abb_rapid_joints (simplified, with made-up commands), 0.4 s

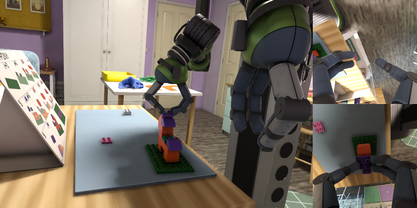R joints -60 4 104 -38 -89 -119, 377 118 126, 1 0 -100, -99 12 -1, 21, tips 0 -19 129, 12 19 130, -12 19 130. L joints 33 -3 123 -19 -84 -153, 417 471 191, 0 1 -100, 43 90 1, 43, tips 0 31 129, 12 -30 131, -12 -30 130. Torso joints 651. Base. Camera 617 661 278, -35 -91 -21, -94 34 7
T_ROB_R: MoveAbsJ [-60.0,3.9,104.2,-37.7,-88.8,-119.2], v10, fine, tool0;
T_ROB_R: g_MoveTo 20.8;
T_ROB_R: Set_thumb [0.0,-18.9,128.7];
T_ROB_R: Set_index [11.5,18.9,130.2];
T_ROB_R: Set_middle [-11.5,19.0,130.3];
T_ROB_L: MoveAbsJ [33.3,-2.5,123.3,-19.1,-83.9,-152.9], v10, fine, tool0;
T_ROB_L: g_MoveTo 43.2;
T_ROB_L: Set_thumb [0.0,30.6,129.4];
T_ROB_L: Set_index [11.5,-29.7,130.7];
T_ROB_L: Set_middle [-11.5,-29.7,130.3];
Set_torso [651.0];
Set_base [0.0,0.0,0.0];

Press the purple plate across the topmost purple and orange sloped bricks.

T_ROB_R: MoveAbsJ [-60.1,3.8,104.6,-37.8,-88.9,-119.1], v10, fine, tool0;
T_ROB_R: g_MoveTo 5.8;
T_ROB_R: Set_thumb [0.0,-14.1,126.8];
T_ROB_R: Set_index [11.5,14.8,129.2];
T_ROB_R: Set_middle [-11.5,14.8,129.2];
T_ROB_L: MoveAbsJ [33.3,-2.6,123.2,-19.1,-83.8,-152.9], v10, fine, tool0;
T_ROB_L: Set_thumb [0.0,30.7,129.3];
T_ROB_L: Set_index [11.5,-29.8,130.6];
T_ROB_L: Set_middle [-11.5,-29.8,130.2];
Set_base [-0.2,-0.2,0.0];
